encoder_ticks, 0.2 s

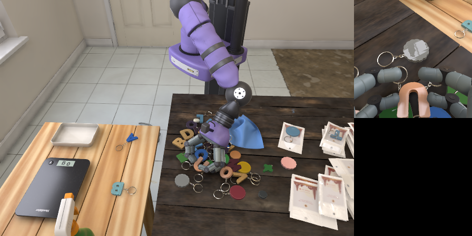R joints -36 62 38 82 80 -60 26, 540 511 759, 72 7 -69, 8 -100 -1, 18, tips 18 -20 128, 18 14 127, -18 24 130, -18 -24 130. Torso joints 416. Camera 869 831 1379, -47 -57 -67, -76 65 -3
1638,2750,2484,2979,2962,1371,2344,18,18,-20,128,18,14,127,-18,24,130,-18,-24,130,416

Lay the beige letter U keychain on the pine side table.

1639,2746,2486,2979,2966,1370,2340,17,18,-20,128,18,14,127,-18,15,127,-18,-15,127,416
